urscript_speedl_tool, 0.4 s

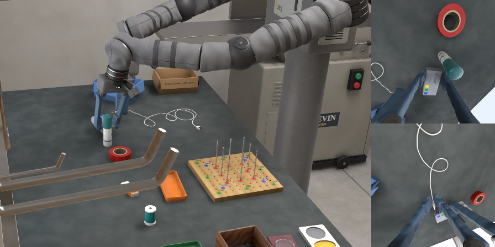R -162 856 1779, -8 94 -34, 48 -26 -84, 6. L -197 855 1680, -19 98 5, -84 -13 -52, 41. Camera 899, 2 45 89, 100 -5 0

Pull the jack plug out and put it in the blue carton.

speedl(in_tool([0.100, -0.108, -0.157, 0.07, 0.01, 0.20]), a=5) # right
rq_move(255) # right
speedl(in_tool([0.011, 0.016, 0.042, 0.00, 0.02, 0.01]), a=5) # left
rq_move(127) # left
